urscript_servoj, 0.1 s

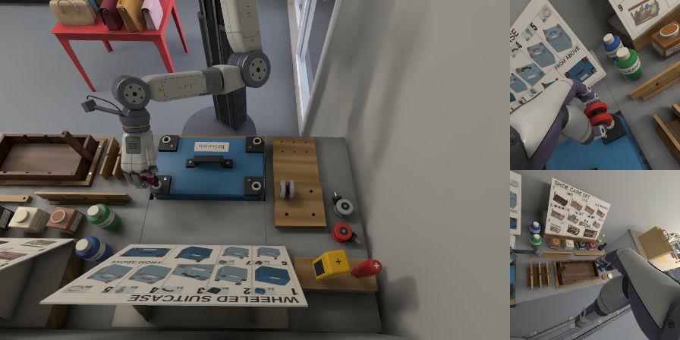R joints 114 10 -87 110 -102 95 -81, 446 68 466, 0 0 -100, 100 0 0, 96, tips 15 -12 123, 21 106 124, 4 106 125, -13 107 122, -28 104 102. L joints 13 27 -14 102 -1 -85 54, 546 332 108, 0 0 -100, -79 -62 0, 31, tips 16 -23 124, 24 -69 125, 7 -68 125, -10 -42 56, -22 -42 51. Torso joints 820. Base. Camera 618 762 723, -38 -30 -87, -63 78 1
servoj([1.9880, 0.1787, -1.5142, 1.9140, -1.7780, 1.6599, -1.4218]) # right
rq_move(0) # right
set_thumb([0.015, -0.012, 0.123]) # right
set_index([0.021, 0.106, 0.124]) # right
set_middle([0.004, 0.106, 0.125]) # right
set_ring([-0.013, 0.107, 0.122]) # right
set_little([-0.028, 0.104, 0.102]) # right
servoj([0.2251, 0.4627, -0.2511, 1.7867, -0.0092, -1.4923, 0.9380]) # left
rq_move(173) # left
set_thumb([0.016, -0.023, 0.124]) # left
set_index([0.024, -0.069, 0.125]) # left
set_middle([0.007, -0.068, 0.125]) # left
set_ring([-0.010, -0.042, 0.056]) # left
set_little([-0.022, -0.042, 0.051]) # left
set_torso([0.820])
set_base([0.000, 0.000, 0.0000])

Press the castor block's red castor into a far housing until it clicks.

servoj([1.9883, 0.1788, -1.5141, 1.9150, -1.7778, 1.6602, -1.4211]) # right
servoj([0.2218, 0.4616, -0.2573, 1.7748, -0.0089, -1.4751, 0.9321]) # left
rq_move(213) # left
set_thumb([0.017, -0.042, 0.119]) # left
set_index([0.023, -0.060, 0.123]) # left
set_middle([0.006, -0.058, 0.121]) # left
set_little([-0.021, -0.041, 0.051]) # left
set_base([0.000, 0.000, 0.0001])
